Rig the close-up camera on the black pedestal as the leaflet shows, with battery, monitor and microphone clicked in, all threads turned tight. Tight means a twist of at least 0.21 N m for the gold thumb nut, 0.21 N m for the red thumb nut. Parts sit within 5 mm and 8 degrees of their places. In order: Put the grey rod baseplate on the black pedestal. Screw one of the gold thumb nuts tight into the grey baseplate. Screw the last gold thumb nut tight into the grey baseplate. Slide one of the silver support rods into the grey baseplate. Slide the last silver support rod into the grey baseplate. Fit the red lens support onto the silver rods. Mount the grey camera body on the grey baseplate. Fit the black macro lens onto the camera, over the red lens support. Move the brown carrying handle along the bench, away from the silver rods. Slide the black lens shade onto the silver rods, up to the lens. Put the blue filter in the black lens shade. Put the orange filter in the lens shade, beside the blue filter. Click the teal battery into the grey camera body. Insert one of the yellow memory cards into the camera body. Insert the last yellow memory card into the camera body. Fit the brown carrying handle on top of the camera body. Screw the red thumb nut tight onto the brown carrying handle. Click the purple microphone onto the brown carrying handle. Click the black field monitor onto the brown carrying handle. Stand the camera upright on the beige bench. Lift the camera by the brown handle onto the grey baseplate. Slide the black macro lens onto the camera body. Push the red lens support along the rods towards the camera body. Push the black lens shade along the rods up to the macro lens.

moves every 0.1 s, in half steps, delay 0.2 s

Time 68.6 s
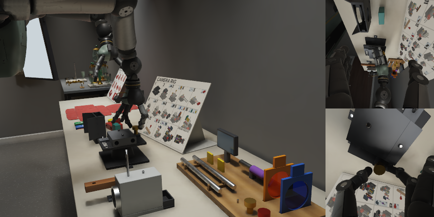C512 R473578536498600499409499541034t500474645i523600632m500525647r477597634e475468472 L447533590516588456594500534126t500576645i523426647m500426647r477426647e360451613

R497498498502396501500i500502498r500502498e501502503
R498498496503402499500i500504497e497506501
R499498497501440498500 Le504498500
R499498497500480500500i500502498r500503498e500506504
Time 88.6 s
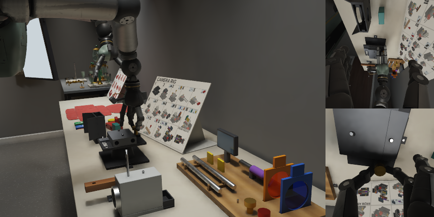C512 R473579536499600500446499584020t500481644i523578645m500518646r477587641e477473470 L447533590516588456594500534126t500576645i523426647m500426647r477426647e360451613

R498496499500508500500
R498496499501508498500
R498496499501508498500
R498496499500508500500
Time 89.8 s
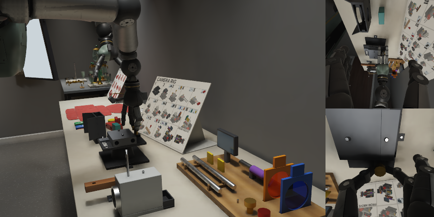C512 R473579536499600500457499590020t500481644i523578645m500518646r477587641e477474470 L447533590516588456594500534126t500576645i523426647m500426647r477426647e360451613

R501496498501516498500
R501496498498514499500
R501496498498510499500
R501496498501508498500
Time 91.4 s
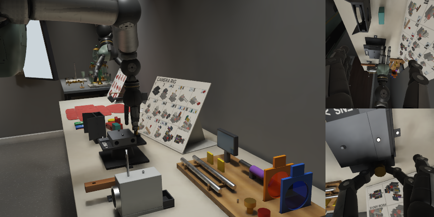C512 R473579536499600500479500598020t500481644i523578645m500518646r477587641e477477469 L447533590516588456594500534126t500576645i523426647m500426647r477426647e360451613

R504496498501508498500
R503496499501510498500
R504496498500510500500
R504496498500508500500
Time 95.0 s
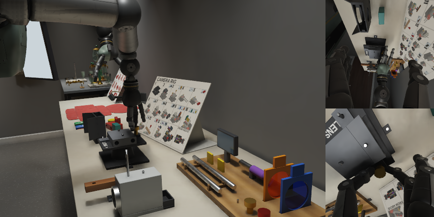C512 R472579537499600500515500599024t500479643i523578645m500520646r477586642e477478469 L447533590516588456594500534126t500576645i523426647m500426647r477426647e360451613

R500478496t500482501i500514492m500515500r500513490
R504476486500496500500t500485501i500513491m500513500
R512476472500488500500t500487501i500512491m500512501
R527482451502478501500r500505496
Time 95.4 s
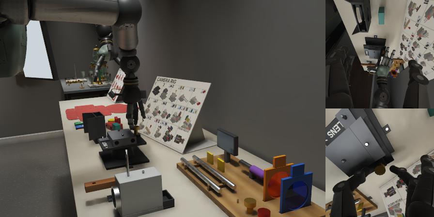C512 R472575536499600501514500599052t500464645i523593637m500534646r477594636e479476467 L447533590516588456594500534126t500576645i523426647m500426647r477426647e360451613

R541488432502470501500t500496500i500506495m500505500r500503497e535474442
R559496407500458500500r500504497e540470426
R566502390501450498500r500504497e538472411
R570506381501446498500e535480400
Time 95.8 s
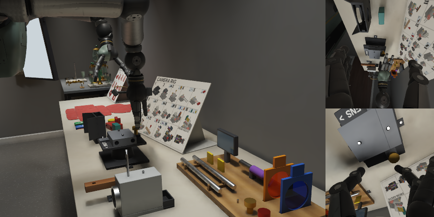C512 R481572522498600501491499600067t500457645i523602630m500541647r477596635e486470454 L447533590516588455594500534126t500576645i523426647m500426647r477426647e360451613

R572506377498444499500r500504496e530490396 Le504496500
R574504377498442499500r500504497e522488399
R573506378500444500500e513482405
R573508378500444500500e505478414
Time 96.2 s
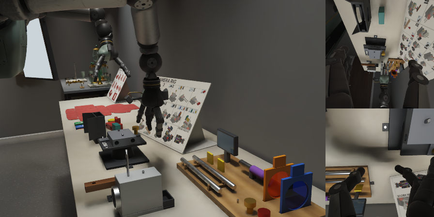C512 R497574496499600501451499587068t500457645i523602629m500542646r477601631e493466431 L447532590516588456594500534126t500576645i523426647m500426647r477426647e360451613

R573506378500442500500
R573506378498442499500
R572504380499444497500e493498426
R572506380501444498500e490514419
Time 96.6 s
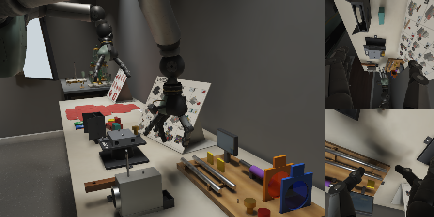C512 R514576470499600501419499558068t500457645i523602629m500542646r477602629e493462411 L447533590516588456594500534126t500576645i523426647m500426647r477426647e360451613

R574506377500442500500e488526423
R574506377498442499500e487524436
R572508377498442499500e488520453
R570506384500444500500e491524464
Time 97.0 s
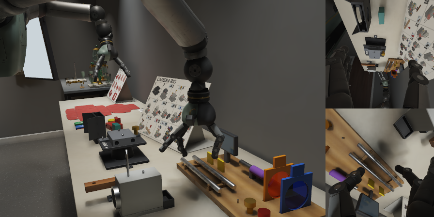C512 R530577443499600501402499519068t500457645i523602629m500542646r477602629e490466394 L447533590516588456594500534126t500576645i523426647m500426647r477426647e360451614

R566506390501448498500e493528473
R557510401499454497500e498526487
R545512422498462499500e503522507
R530514450498474499500e505522515
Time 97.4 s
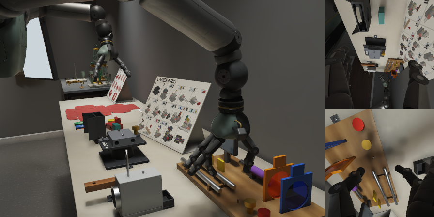C512 R545580419499600501402499481068t500457645i523602629m500542646r477602629e488471387 L447533589516588456594500534126t500576645i523426647m500426647r477426647e360451614

R516516470499484497500e502522508
R506514487501492498500
R499512495
R497508501
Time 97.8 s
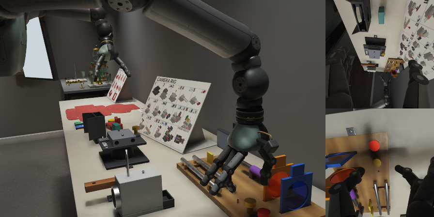C512 R550583412499600501406500467068t500457645i523602629m500542646r477602629e488474388 L447533590516588456594500534126t500576645i523426647m500426647r477426647e360450614

R497504501
hold
hold
R498498499
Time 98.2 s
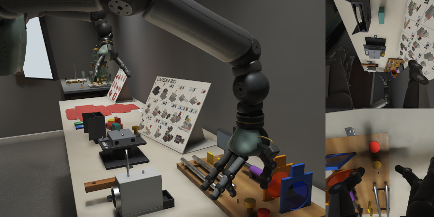C512 R550585412499600501406500467068t500457645i523602629m500542646r477602629e489475389 L447533589516588456594500534126t500576645i523426647m500426647r477426647e360451614

hold
Rt500502500m500498500
R499502502t500505500m500495500
R501506503t500509500m500491500
R504512505500498500500t500511500m500489500
R505520508t500512500m500488500
R503528507t500512500m500488500
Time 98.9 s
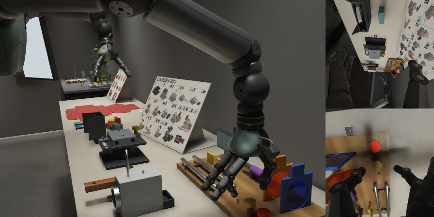C512 R551586412499600501406500467057t500462645i523602629m500536647r477602629e489477391 L447533589516588456594500534126t500576645i523426647m500426647r477426647e360450614

R501530503t500512500m500488500
R500524500t500512500m500488500
R499514497t500502500m500498500
R497506498t500505499i500498502m500493498r500498502
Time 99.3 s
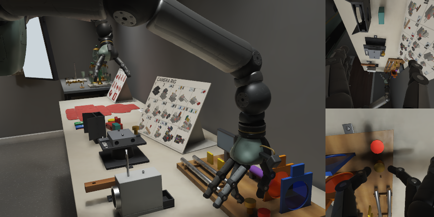C512 R552592414499600501406499466030t500475645i523602629m500522647r477602629e490481395 L447533590516588456594500534126t500576645i523426647m500426647r477426647e360450614

R498502499500498500500t500508497i500494505m500487495r500494505
R498500499500500500500t500511496m500484494
Ri500494505r500494505
Rt500511497i500494505m500484495r500494505
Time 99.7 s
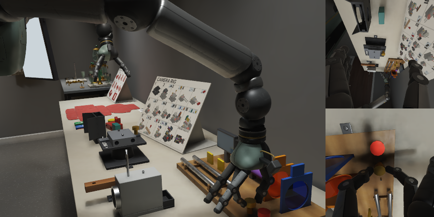C512 R552594413499600501406499466023t500478645i523599632m500519646r477599632e490482396 L447533589516588456594500534126t500576645i523426647m500426647r477426647e360451614

Rt500510497i500493505r500493505
Ri500493505r500493505
Ri500494504m500484494
Ri500493504r500495503
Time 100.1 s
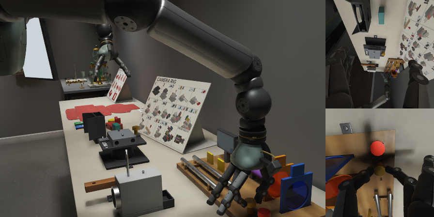C512 R552594413499600501406499466022t500479645i523592638m500519646r477592638e490482395 L447533590516588456594500534126t500576645i523426647m500426647r477426647e360450614

hold
hold
Ri500496502r500497502
R497498501
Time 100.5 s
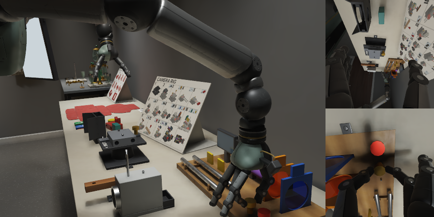C512 R552594413499600501406499466022t500479645i523584642m500519646r477586642e490482395 L447533590516588456594500534126t500576645i523426647m500426647r477426647e360450614

R497500501i500496502
R497500501
Ri500497501r500501499
hold
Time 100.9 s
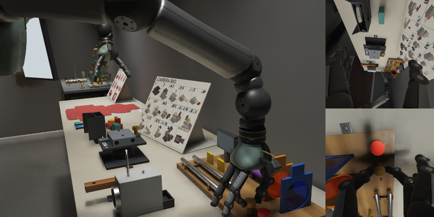C512 R552594414499600501406499466022t500479645i523581644m500519646r477584643e490482396 L447533589516588456594500534126t500576645i523426647m500426647r477426647e360450614

hold
R497494501i500499500r500498501
R497486501
R498474499
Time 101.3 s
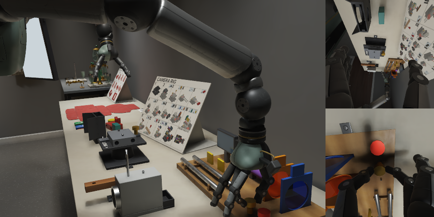C512 R552593414499600501406499466022t500479645i523578645m500518646r477585642e490482395 L447533589516588456594500534126t500576645i523426647m500426647r477426647e360450614

R496462500
R489454507500498500500
R482450517
R471454536500496500500
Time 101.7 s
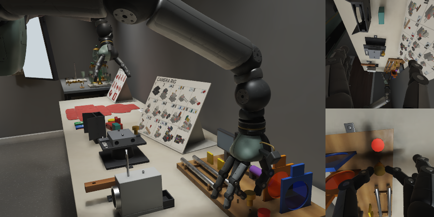C512 R551585415499600501406500465022t500479645i523578645m500518646r477583643e490477392 L447533589516588456594500534126t500576645i523426647m500426647r477426647e360451614

R456460553500494500500
R441468574500492500500
R433476588500490500500
R426480595500490500500e506486520 Le507498500
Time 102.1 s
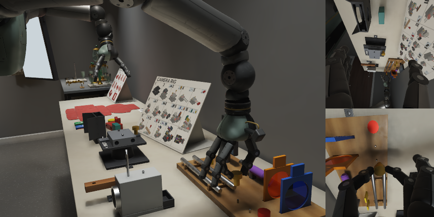C512 R542578426500600501408500462022t500479645i523578645m500518646r477583643e488471388 L447533589516588456594500534126t500576645i523426647m500426647r477426647e360450614

R427480598500490500500
R424480599500490500500
R424482594502488501500
R420480597502484501500
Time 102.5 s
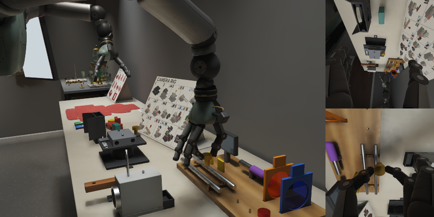C512 R525573450500600500411500454022t500479645i523578645m500518646r477583643e490468392 L447533590516588456594500534126t500576645i523426647m500426647r477426647e360451614

R418482593499480502500e515492560
R418484586499472502500e513490564
R412484584502462501500e509490566
R406484579502454501500
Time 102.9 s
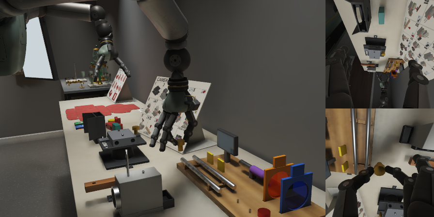C512 R509570468500600500419500441022t500479645i523578645m500518646r477583643e493467404 L447533590516588456594500534126t500576645i523426647m500426647r477426647e360451614

R403486572501448503500
R398488572501446503500
R401490571502448501500
R401494576502454501500
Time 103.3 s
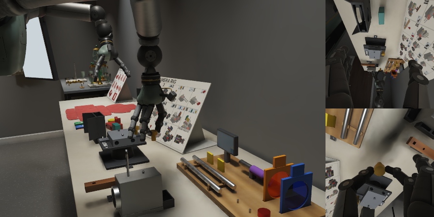C512 R488567485499600500446499416022t500479645i523578645m500518646r477583643e494465418 L447533590516588456594500534126t500576645i523426647m500426647r477426647e360451614

R404496578501464503500
R405500580501474503500e478506606
R409504581502482501500e472506605
R412508580502488501500e465500605
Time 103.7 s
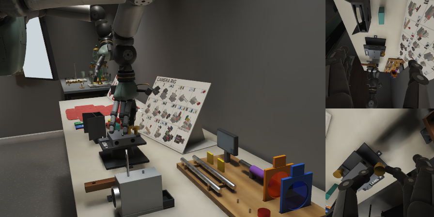C512 R467566503497600500473499404022t500479645i523578645m500518646r477583643e491465440 L447533590516588456594500534126t500576645i523426647m500426647r477426647e360451614

R416508578502492501500e456490604
R425510567502494501500e451498592
R440510553501494498500e460510570
R461512533
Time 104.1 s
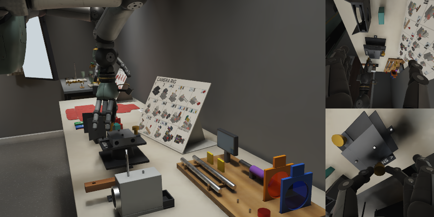C512 R449569520497600500480499402022t500479645i523578645m500518646r477583643e482465462 L447533590516588456594500534126t500576645i523426647m500426647r477426647e360450614

R477512519502498501500
R490512505
R497508501
R499506497
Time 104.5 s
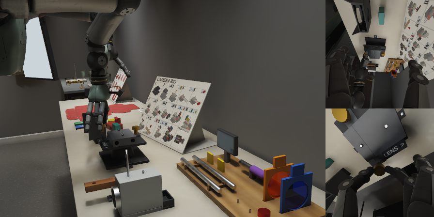C512 R443572526497600500482499402022t500479645i523578645m500518646r477583643e478468468 L447533590516588456594500534126t500576645i523426647m500426647r477426647e361450614

hold
hold
hold
R499500497
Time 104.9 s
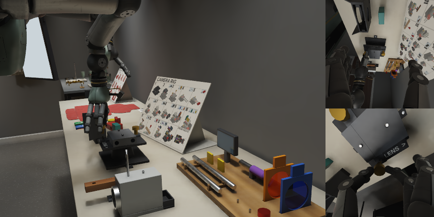C512 R443573526497600500482500402022t500479645i523578645m500518646r477583643e478468468 L447533590516588456594500534126t500576645i523426647m500426647r477426647e360451614

hold
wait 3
R499496497
hold
hold
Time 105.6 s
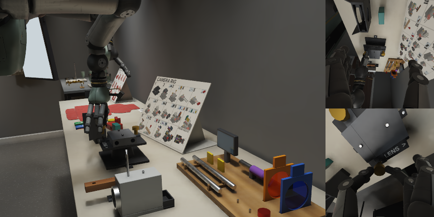C512 R443573526497600500482500402022t500479645i523578645m500518646r477583643e478468468 L447533590516588456594500534126t500576645i523426647m500426647r477426647e360451614

hold
R499500495498500499500
R500500493
R500502493498500499500
R500504493498500496500
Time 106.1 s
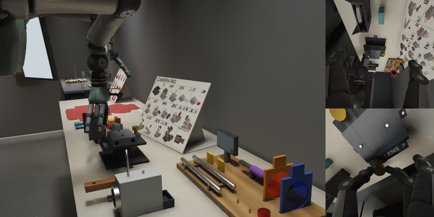C512 R443573526497600499482499402022t500479645i523578645m500518646r477583643e478468469 L447533590516588456594500534126t500576645i523426647m500426647r477426647e360451614

R497508493
R498508496
R499506497
R499504497
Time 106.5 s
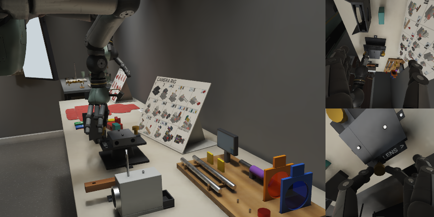C512 R443574525499600498482498402022t500479645i523578645m500518646r477583643e477469470 L447533590516588456594500534126t500576645i523426647m500426647r477426647e360451614

R498504496
hold
R499504497
R499508497
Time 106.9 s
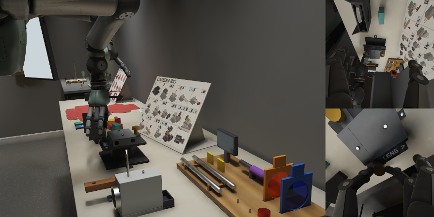C512 R443576525499600498482498402022t500479645i523578645m500518646r477583643e477470470 L447533590516588456594500534126t500576645i523426647m500426647r477426647e360451614

R499508497
R499506497
R499504497
R499498497
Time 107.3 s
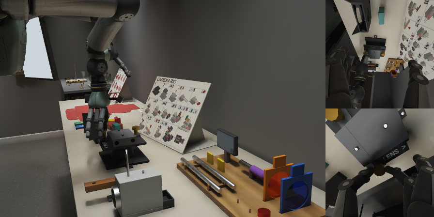C512 R443577525499600498482498402022t500479645i523578645m500518646r477583643e477471470 L447533590516588456594500534126t500576645i523426647m500426647r477426647e360451614

hold
hold
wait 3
R498498496500544500500
R498498496498590499500
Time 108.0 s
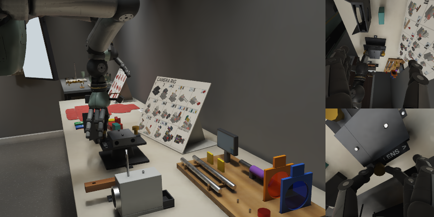C512 R443577525499600498482498402022t500479645i523578645m500518646r477583643e477471470 L447533590516588456594500534126t500576645i523426647m500426647r477426647e360451614

R499500497498604499500t500511496m500483494r500499500
R499500497499608497500e500516496
R499498497499610497500e498504503
R499500497499608497500m500482493r500497501e499498502
